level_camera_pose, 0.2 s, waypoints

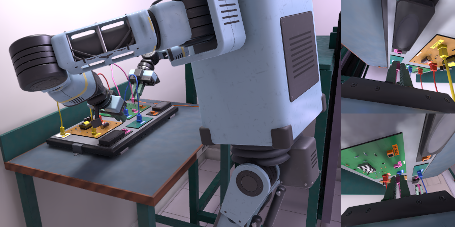R -164 395 1364, -31 71 -63, 89 -1 -45, 11. L -188 393 1124, 31 71 64, -89 -1 45, 11. Base. Camera 1307, -1 32 95, 100 4 0
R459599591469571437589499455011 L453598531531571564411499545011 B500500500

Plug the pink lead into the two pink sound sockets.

R459599591469571437589499455000 L454600531531571563411499545000
